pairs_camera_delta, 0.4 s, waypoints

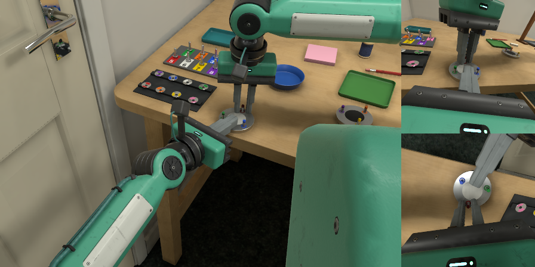R 90 -58 827, 0 74 67, -100 -5 6, 14. L 61 -24 792, 64 -41 65, 76 43 -48, 0. Camera 1339, 0 -74 -68

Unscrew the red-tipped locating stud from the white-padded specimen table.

R: position x=-1 y=+0 z=+1 rotation rx=+0.1 ry=+29.0 rz=+26.4 grip=-14 | L: position x=-1 y=+7 z=+8 rotation rx=-1.5 ry=-0.6 rz=+0.7 grip=+1
